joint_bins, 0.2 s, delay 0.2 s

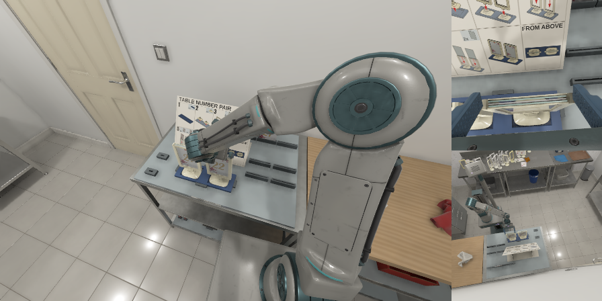R joints -7 21 56 126 -76 52 -62, 415 310 237, 62 -3 -78, -5 -100 0, 110. Torso joints 598. Base. Camera -1 170 747, 64 16 -75, 25 -97 0

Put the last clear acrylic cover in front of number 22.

138 115 135 124 146 125 109 255 128 128 128 128
